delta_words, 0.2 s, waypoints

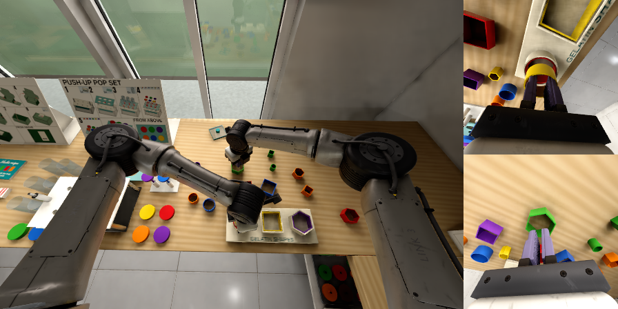R 27 557 324, 0 100 0, 82 0 57, 8. L 35 536 99, 0 100 0, 17 0 -98, 16. Base. Camera 627, 0 84 54, 100 0 0

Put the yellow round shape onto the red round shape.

R left 1 down 2 away 2 open 1 L right 1 down 6 open 3 B500500500
